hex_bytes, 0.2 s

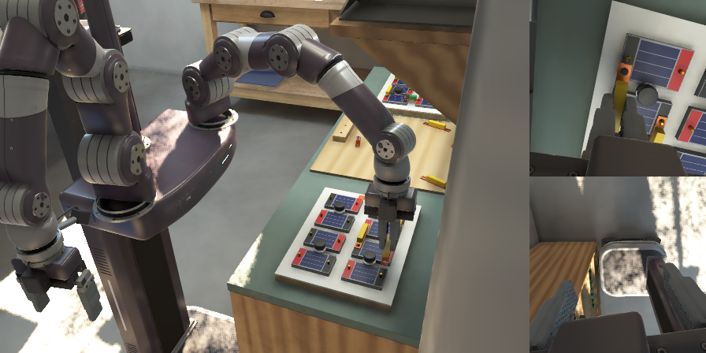R -382 624 570, 1 100 1, -97 0 24, 94. L 209 692 764, 0 99 -12, -93 4 36, 11. Base. Camera 782, -4 56 83, 100 7 0

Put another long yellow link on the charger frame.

80080080080080080000084880C83E7F9805863FFF800800800
